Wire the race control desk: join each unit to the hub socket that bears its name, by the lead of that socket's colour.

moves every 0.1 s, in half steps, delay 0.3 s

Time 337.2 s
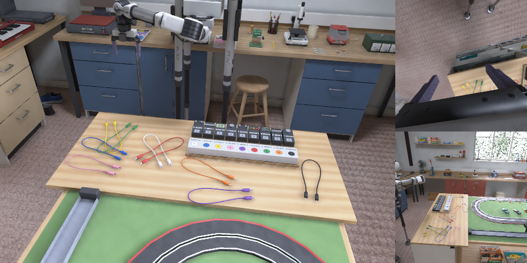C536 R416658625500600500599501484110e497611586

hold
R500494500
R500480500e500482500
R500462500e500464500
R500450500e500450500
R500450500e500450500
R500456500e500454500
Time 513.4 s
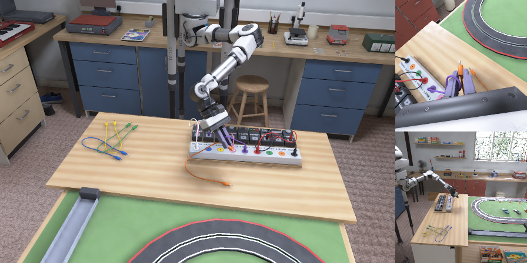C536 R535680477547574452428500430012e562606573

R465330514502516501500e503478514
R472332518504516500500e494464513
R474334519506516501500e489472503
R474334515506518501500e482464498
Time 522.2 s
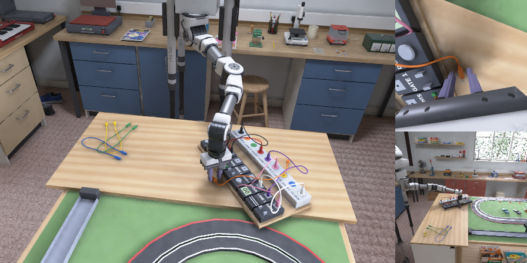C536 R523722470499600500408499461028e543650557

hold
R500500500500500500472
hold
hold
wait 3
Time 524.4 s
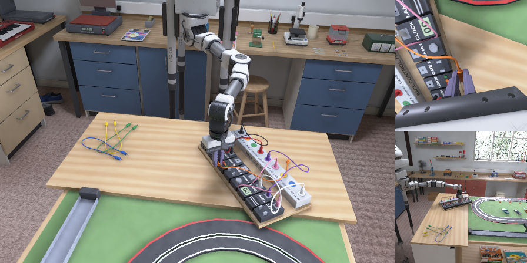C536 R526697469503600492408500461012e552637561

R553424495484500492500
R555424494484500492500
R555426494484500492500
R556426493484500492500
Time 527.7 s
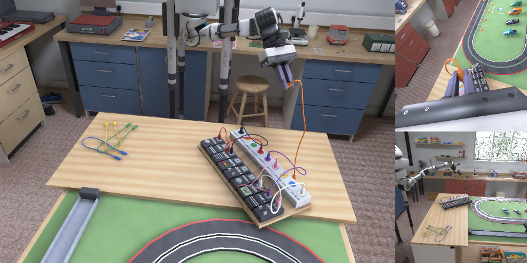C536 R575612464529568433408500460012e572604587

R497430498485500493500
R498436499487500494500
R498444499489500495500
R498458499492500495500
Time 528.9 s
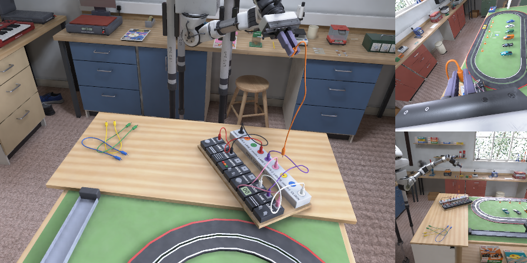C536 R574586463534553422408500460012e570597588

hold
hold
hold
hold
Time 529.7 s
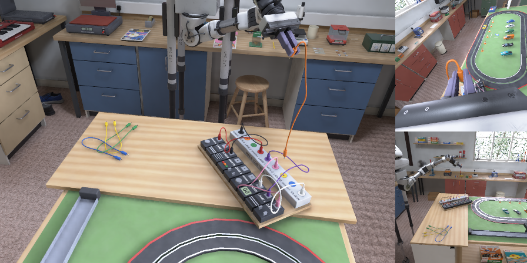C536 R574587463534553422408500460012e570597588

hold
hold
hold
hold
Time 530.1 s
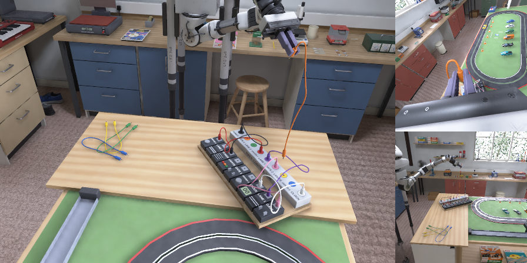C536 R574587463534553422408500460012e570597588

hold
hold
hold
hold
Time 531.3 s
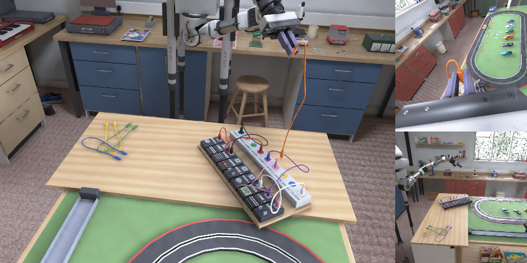C536 R574587463534553422408500460012e570597588

hold
hold
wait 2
R489496503502502501500
R476490504502504501500
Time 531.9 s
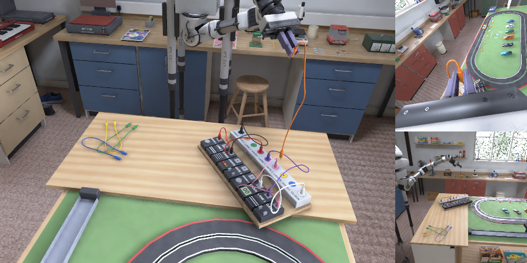C536 R574587463534553422408500460012e570597588

R455484505502508501500
R440484505502510501500
R431486504502510501500e492506486
R427490504502510501500e490514478
R417494500503512502500
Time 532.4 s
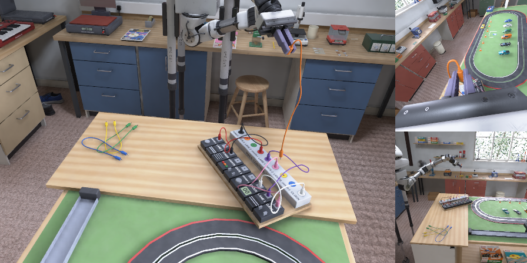C536 R568585464531554422407500463012e569595588

R406492500504514500500
R386486502504518500500
R370488504503520502500e470490469
R361494503505520503500e463508453
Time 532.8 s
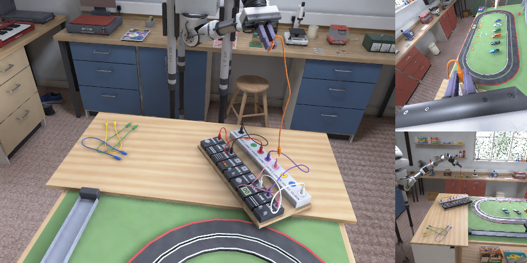C536 R552583465524556421404500471012e566596584

R361502501506520501500e458510450
R362510499506520501500e454504453
R362516499504518500500
R361522501504518500500
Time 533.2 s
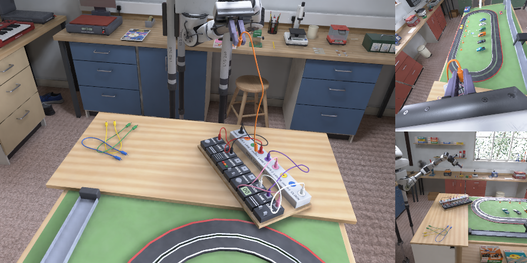C536 R526581466513558420401500484012e559596576

R361526501504518500500
R365532501504516500500
R368534505504516500500
R372536505504514500500
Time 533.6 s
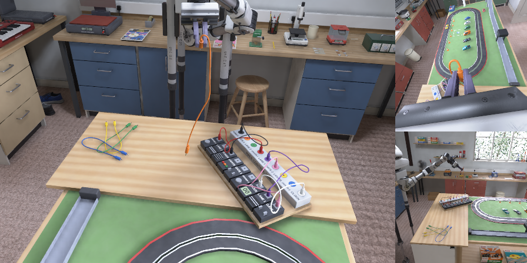C536 R498584466503561421400500496012e549595568

R378536507504514500500
R393536506504512500500
R409532507504510500500
R424528505503508499500
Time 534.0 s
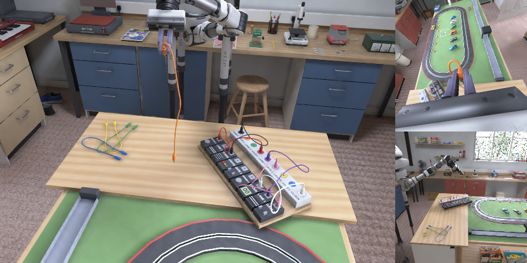C536 R472591467495564423400500507012e537595561

R431524504503506499500
R440522505503506499500
R447520505502506501500
R462514505
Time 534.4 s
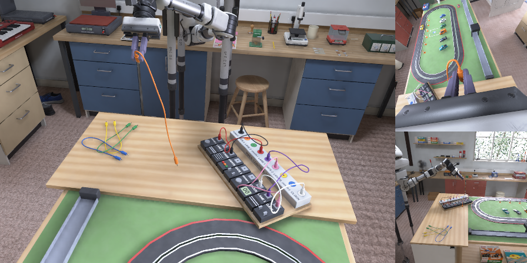C536 R454598468490566425401500513012e528597556

R475510503500502500500
R487504502
hold
hold
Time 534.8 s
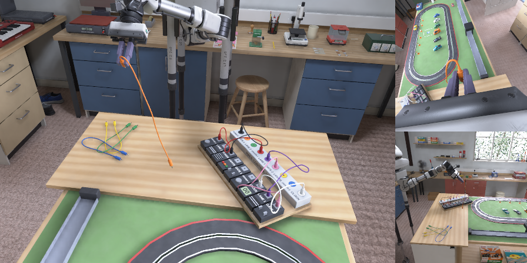C536 R445601469488567427401499516012e524597555

hold
hold
hold
hold
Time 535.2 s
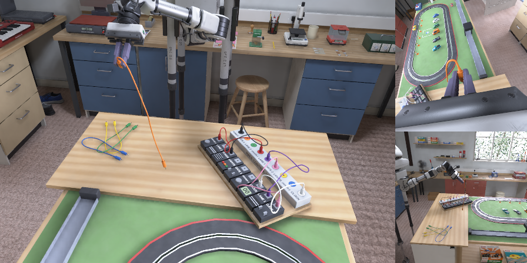C536 R444602469488567427401500516012e523597554

hold
hold
hold
hold
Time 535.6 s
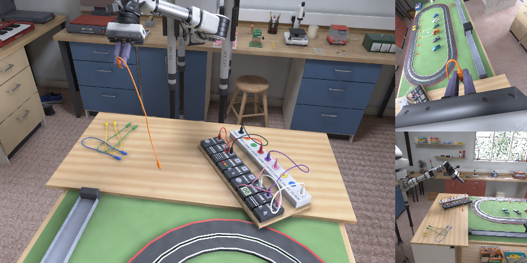C536 R444602469487567427401500516012e523597554

hold
hold
hold
hold
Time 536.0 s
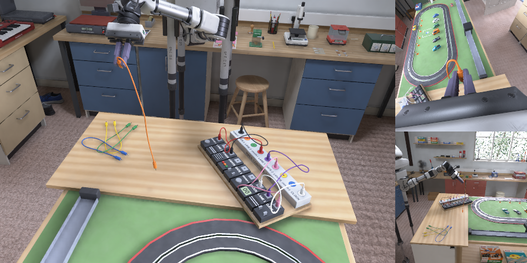C536 R444602469488567427401500516012e523597554

hold
hold
hold
hold
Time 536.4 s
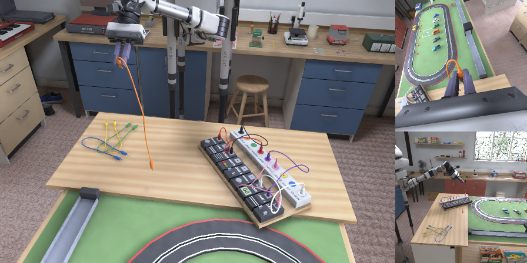C536 R444602469487567427401500516012e523597554

hold
hold
hold
hold
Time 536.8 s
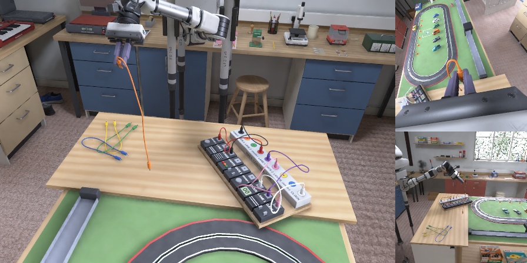C536 R444602469488567427401500516012e523597554

hold
hold
hold
hold
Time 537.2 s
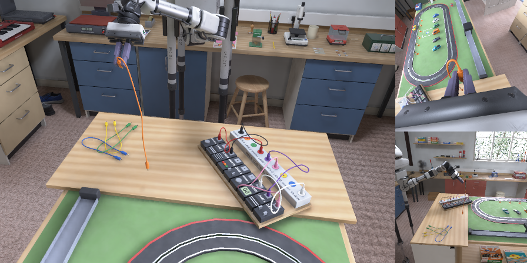C536 R444602469487567427401500516012e523597554

hold
hold
hold
hold
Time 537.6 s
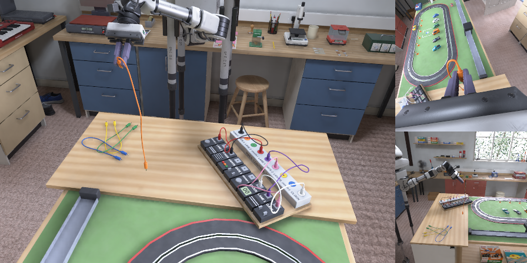C536 R444602469487567427401500516012e523597554

hold
hold
hold
hold
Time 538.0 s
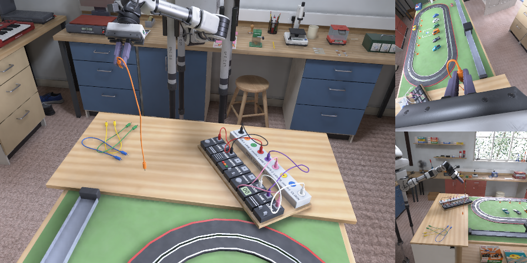C536 R444602469488567427401500516012e523597554

hold
hold
hold
hold
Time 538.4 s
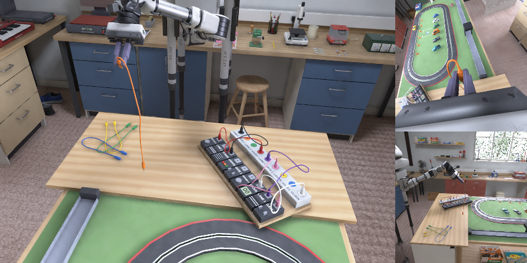C536 R444602469488567427401500516012e523597554

hold
hold
hold
hold
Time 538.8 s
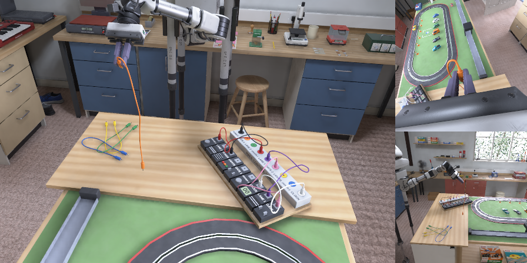C536 R444602469488567427401500516012e523597554

hold
hold
hold
hold
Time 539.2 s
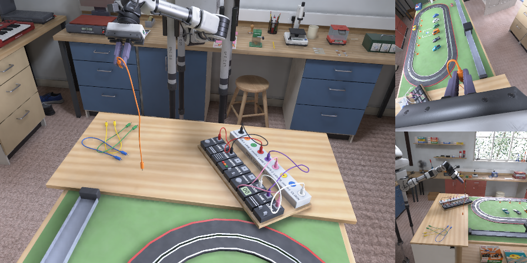C536 R444602469488567427401500516012e523597554

hold
hold
R489518507503500499500
R479540515506500499500
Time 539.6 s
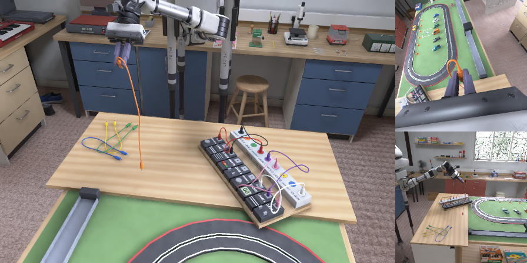C536 R444602469488567427401500516012e523597554

R465572530508500498500e494530487
R459594543513502498500
R467604560518502497500
R482600574521500497500
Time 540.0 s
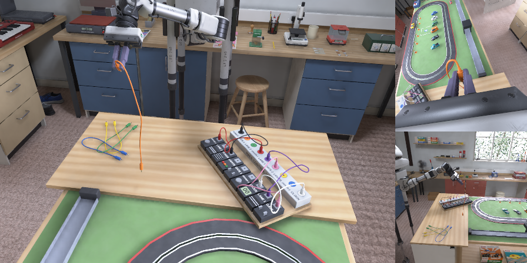C536 R440609472488569429401500516012e522600553

R498594586524500496500
R507590594524500496500
R516586595526500495500
R520584597526500495500
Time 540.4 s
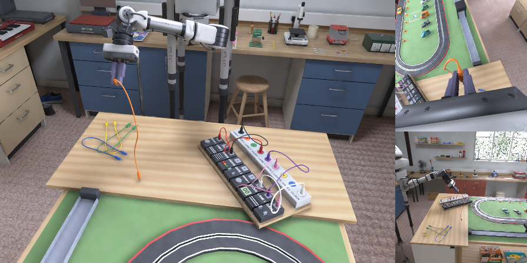C536 R435629486489578438401500517012e525607551

R521582598525500497500
R521582598524500496500
R524582597524500496500
R524584597524500496500
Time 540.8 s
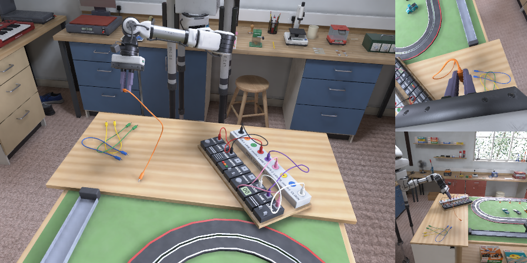C536 R439646505491587452402500517012e531613552

R522586596524500496500e524548503
R522586594524500496500e520552503
R521588591522500495500
R523590588521500497500
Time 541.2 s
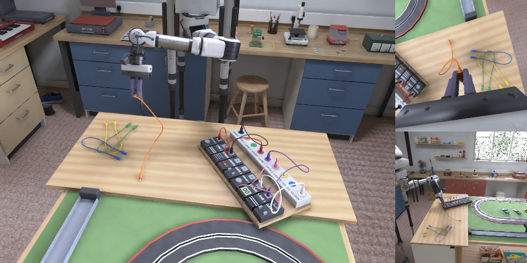C536 R444663525494594466401500517012e537621553

R522592586521500497500
R521594584521500497500
R519596580521500497500
R517600574521500497500
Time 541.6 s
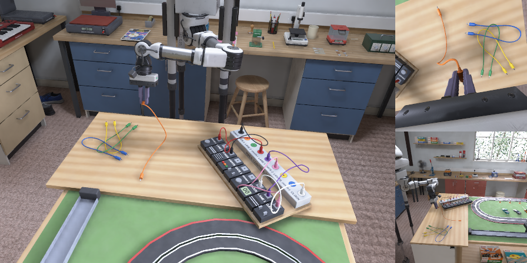C536 R449681543496598480401500517012e541632554

R515606566518500497500
R513610555515500498500e508566514
R508606540511500497500e503566514
R505596526508500498500e500554512
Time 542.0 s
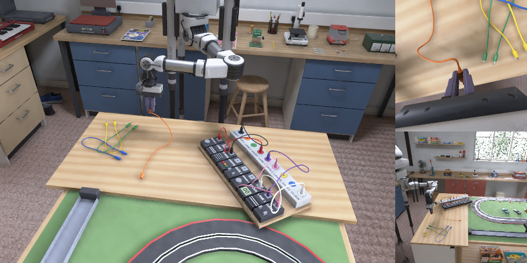C536 R452701558499600494401500517012e543643556

R502572515
R502548508
R501522503
R500508500500500500514
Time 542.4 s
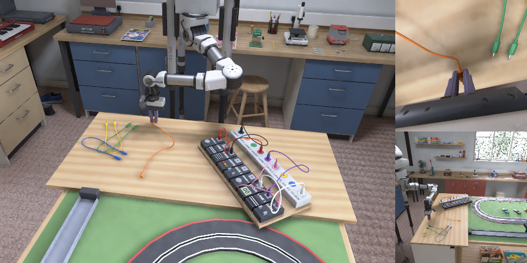C536 R453721564500600500401500517012e544654558

hold
hold
hold
hold
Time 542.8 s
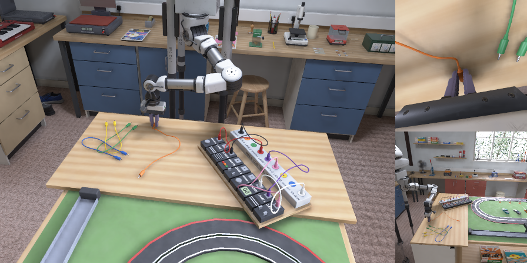C536 R453724564500600500401500517012e543655559

hold
R500498500
R500488500
R500474500
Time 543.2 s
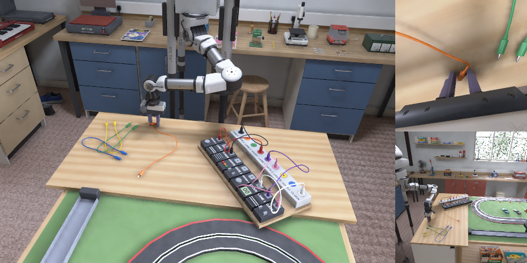C536 R453724564500600500401500517026e543655559

R500450500
R500432500
R500428500
R500438500
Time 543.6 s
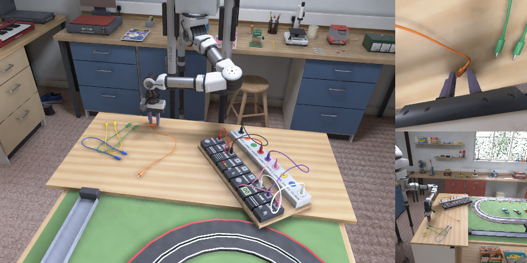C536 R453718564500600500401500517026e544653558

R500462500
hold
hold
hold
